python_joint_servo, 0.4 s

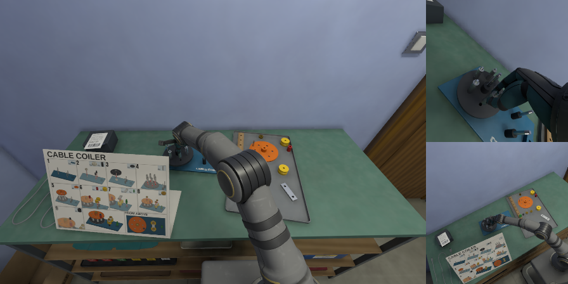R joints -26 43 5 72 -22 30 44, 596 301 106, -1 17 -98, 100 8 0, 4, tips 14 27 104, 13 49 106, 5 38 53. Torso joints 517. Base. Camera 23 158 675, 74 -1 -68, -2 -100 0
arm.servo_j([-0.461, 0.749, 0.090, 1.249, -0.380, 0.518, 0.761])
arm.gripper.move(0.004)
arm.move_thumb(0.014, 0.027, 0.104)
arm.move_index(0.013, 0.049, 0.106)
arm.move_middle(0.005, 0.038, 0.053)
torso.move(0.517)
base.move(0.000, 0.000, 0.000)

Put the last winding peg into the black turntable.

arm.servo_j([-0.453, 0.759, 0.096, 1.263, -0.379, 0.489, 0.749])
arm.gripper.move(0.001)
arm.move_thumb(0.014, 0.032, 0.103)
arm.move_index(0.013, 0.043, 0.105)
arm.move_middle(0.005, 0.037, 0.055)
